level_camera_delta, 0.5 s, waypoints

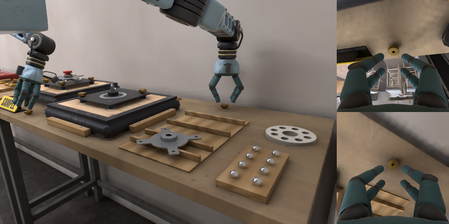R 193 209 825, -1 100 0, 99 1 -14, 36, tips 19 -26 131, 19 26 131, -19 25 131, -19 -26 131. L -521 209 829, -32 90 -30, 68 0 -73, 35, tips 18 26 131, 19 -26 131, -19 -26 131, -19 26 131. Base. Camera 255, -1 30 95, 100 3 0

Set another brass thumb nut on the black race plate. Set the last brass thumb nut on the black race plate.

R500511496500500499499t500500500i500500500m500499500r500500500 L496504496500500500500t500500500i500500500m500501500r500500500 B500500500
